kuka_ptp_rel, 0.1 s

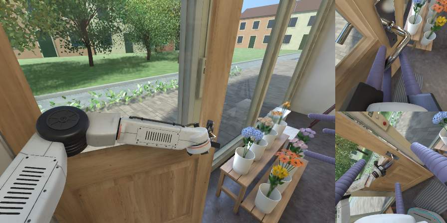R joints 144 106 69 123 91 60 -19, 554 -401 1211, 82 48 -30, 47 -88 -11, 116. L joints 111 15 69 95 38 61 66, 738 -106 1004, 75 -26 -61, -32 -95 1, 36. Torso joints 678. Camera 146 8 1467, 89 11 -45, 12 -99 0

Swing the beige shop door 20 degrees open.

L: PTP_REL {A1 0.15, A2 0.26, A3 -0.01, A4 0.47, A5 -0.11, A6 0.14, A7 0.11}
L: GRIP(60.2)
